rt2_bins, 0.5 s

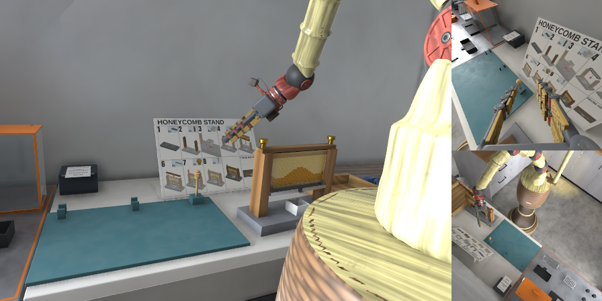R 657 -321 1097, 62 33 -71, 47 -88 0, 46. Base. Camera 23 361 1272, 67 -70 -24, -71 -70 7

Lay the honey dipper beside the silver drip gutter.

0 160 168 74 128 128 165 166 128 128 128
